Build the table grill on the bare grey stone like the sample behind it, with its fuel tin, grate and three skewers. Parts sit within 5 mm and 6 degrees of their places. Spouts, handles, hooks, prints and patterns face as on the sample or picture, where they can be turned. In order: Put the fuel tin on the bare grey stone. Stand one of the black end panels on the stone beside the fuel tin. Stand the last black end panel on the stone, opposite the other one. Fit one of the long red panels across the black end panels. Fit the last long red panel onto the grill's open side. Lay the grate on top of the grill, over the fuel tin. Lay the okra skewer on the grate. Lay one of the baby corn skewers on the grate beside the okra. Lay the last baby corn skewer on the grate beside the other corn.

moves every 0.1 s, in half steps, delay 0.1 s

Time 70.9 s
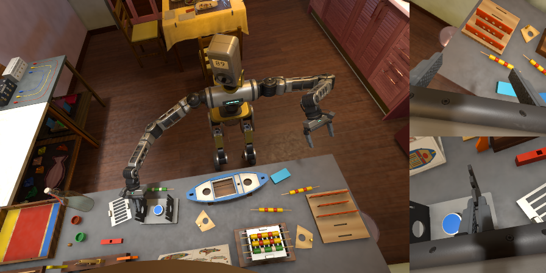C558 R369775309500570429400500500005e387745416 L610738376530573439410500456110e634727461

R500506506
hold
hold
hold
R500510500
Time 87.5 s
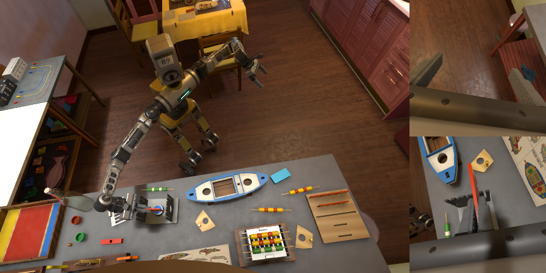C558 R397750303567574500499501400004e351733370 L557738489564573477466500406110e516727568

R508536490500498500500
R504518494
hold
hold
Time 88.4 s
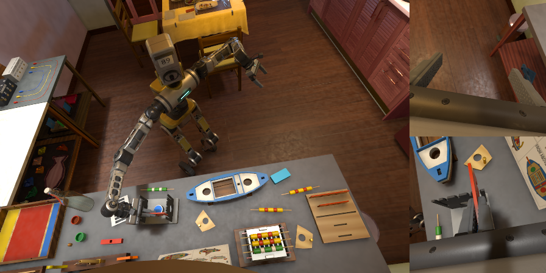C558 R399759300567575500501500400004e353736369 L557738489564573477466500406110e516727568

R500534500498500500500
R502532500
R502532500
R504534500
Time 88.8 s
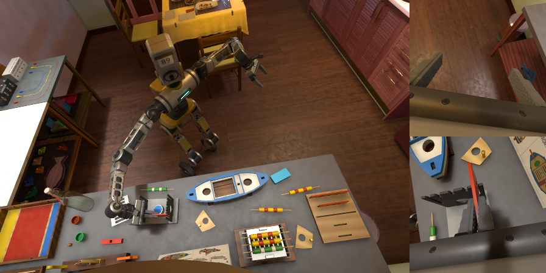C558 R399767300567575500501499400004e351737370 L557738489564573477466500406110e516727568

R502536500
R502536500
R502534500
R500526500
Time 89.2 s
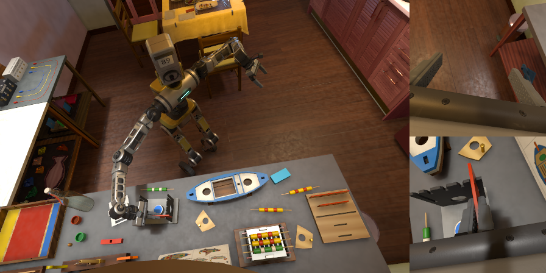C558 R400775300567575500501499400004e351739371 L557738489564573477466500406110e516727568

R498518500
R496510500
R492506500
R490504500
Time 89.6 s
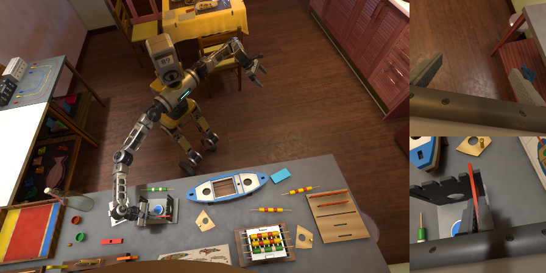C558 R400779300567575500501499400004e350740371 L557738489564573477466500406110e516727568

R490504500
R494504500
R500506500
R504512500
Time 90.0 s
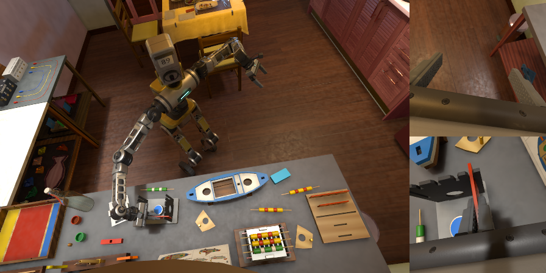C558 R398780300567575500501499400004e350740371 L557738489564573477466500406110e516727568

R504518500
R504522500
R504522500
R502516500
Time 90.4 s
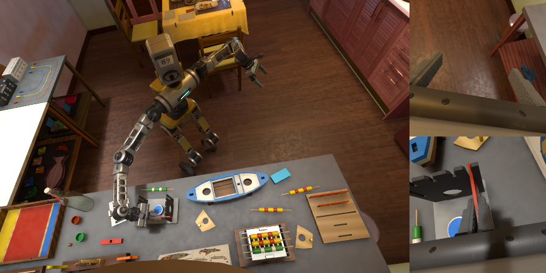C558 R399784300567575500501499400004e351741371 L557738489564573477466500406110e516727568

hold
hold
hold
R500506500502500500518
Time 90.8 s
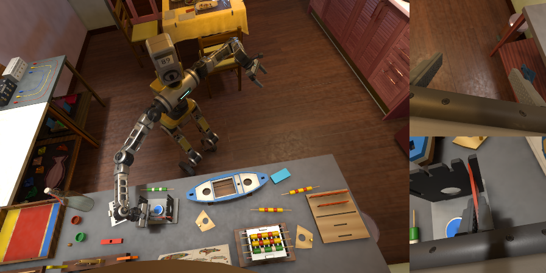C558 R399785300567574500500499400004e351742371 L557738489564573477466500406110e516727568

hold
R502502500500500500500
hold
R498486500
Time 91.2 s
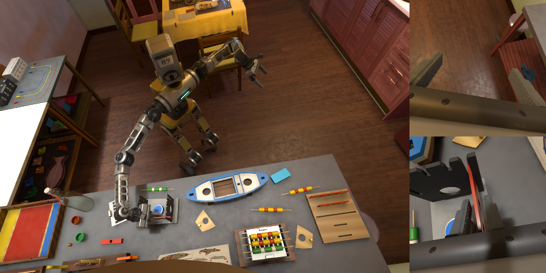C558 R399786300567575500501500400022e351742371 L557738489564573477466500406110e516727568

R496468500
R496446500
R498430500
R498418500
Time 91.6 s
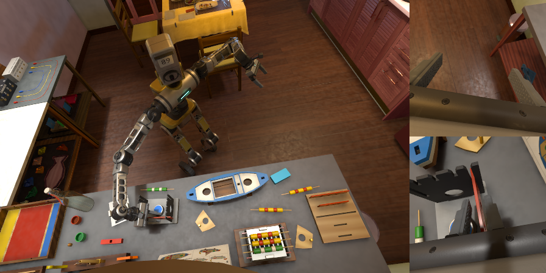C558 R399779300567575500500500400022e350740371 L557738489564573477466500406110e516727568

R498406500
R500400500
R502398500
R514414498500506500503
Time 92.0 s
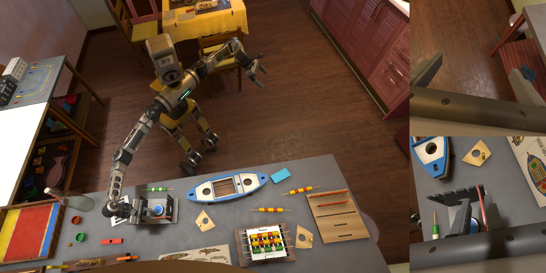C558 R398759300567575500500499400022e353736369 L557738489564573477466500406110e516727568

R532442490500518500500
R546470481500528500504
R554490477500534500500
R554500479500534498500
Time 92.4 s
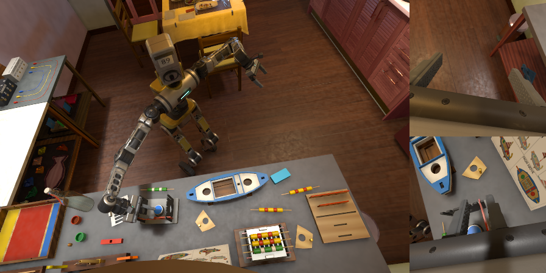C558 R404746298566575492488500401028e357734367 L557738489564573477466500406110e516727568

R546500481498528498500
R530498488498520500500
R514500494500510500500
hold
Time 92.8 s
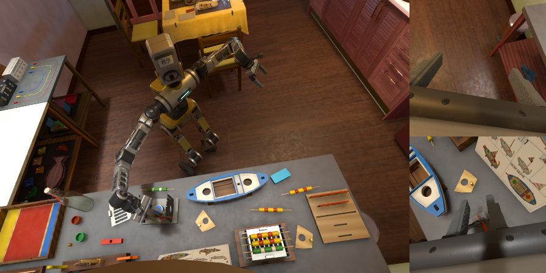C558 R414745294563575478468499405028e356735367 L557738489564573477466500406110e516727568

hold
hold
B503500503
B511500510
